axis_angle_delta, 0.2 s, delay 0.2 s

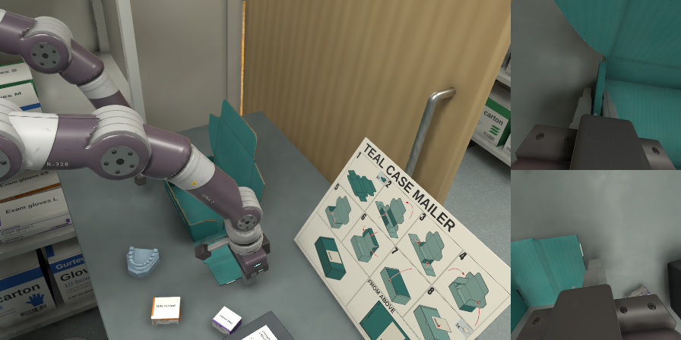R 570 -268 18, 11 0 -99, -1 -100 0, 0. L 590 101 27, 66 4 -75, -2 -100 -6, 18. Base. Camera 266 -808 846, 38 67 -64, 89 -46 4

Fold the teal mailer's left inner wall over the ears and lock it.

right position: 0.1 0.0 -0.1; rotation: -0.13 0.99 -0.02 0.1
left position: 0.0 0.4 -1.6; rotation: 0.82 -0.57 -0.03 6.9; gripper: 2.7
base: 0.0 0.0 0.0
